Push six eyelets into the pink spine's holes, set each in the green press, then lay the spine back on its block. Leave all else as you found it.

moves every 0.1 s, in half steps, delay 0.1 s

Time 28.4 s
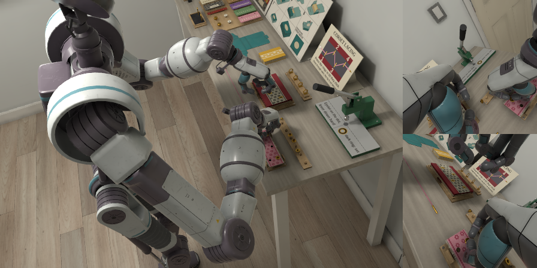C546 R510813538501600501571498571000t524547633i527569635m509554593e471773405 L505783566500600500400500507011t525464633i526420635m508446593e384778608

R501506498t500503500i501496500
R500510500t499504500i500497500
R499512502t500500499i500499500
R498516499t500502499i500498499m500500498
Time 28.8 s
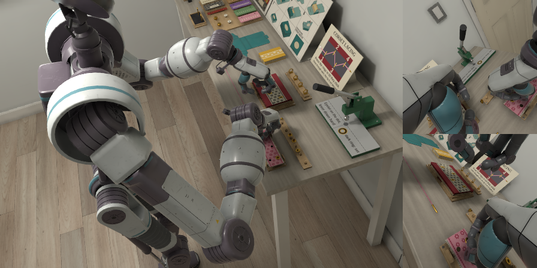C546 R510814538501600501571498571000t524549633i528566635m509554593e471773404 L505783566500600500400500507011t525464633i526420635m508446593e384778608

R498520499t501504498i501496498m500499496
R498522499t501505498i501495498
R498522499m500500496
Rm500500496
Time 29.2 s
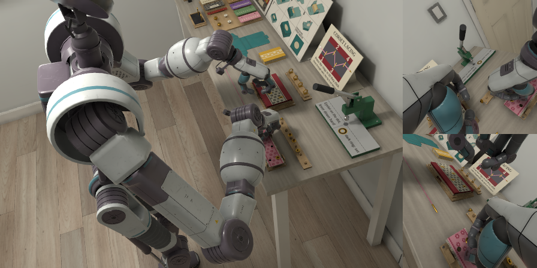C546 R511815538501600502571498571000t524549631i528565633m509554589e471774404 L505783565500600500400500507011t525464633i526420635m508446593e383778608

Ri500496500m500500496
Rm500500496
hold
Rm500500496
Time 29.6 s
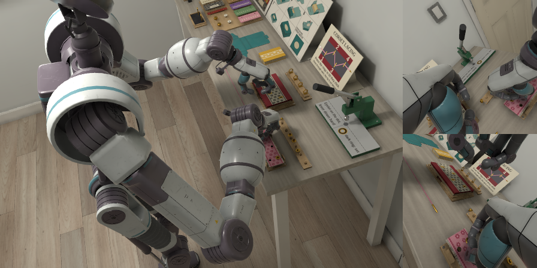C546 R511815538501600502571498571000t523549631i528565633m509554584e471774404 L505783566500600500400500507011t525464633i526420635m508446593e383778608

R498514499
R498502499m500500497
R499484497t501503500i500498500
R505462493t501497500i500504500m500500504
